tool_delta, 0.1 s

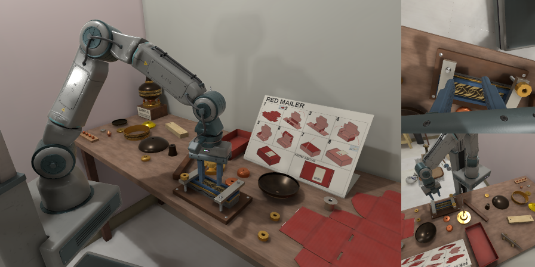R 16 418 617, 0 100 0, -92 0 38, 43. Base. Camera 528, -1 40 92, 100 3 0

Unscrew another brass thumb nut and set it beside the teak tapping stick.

R484542499499500555500 B500500500
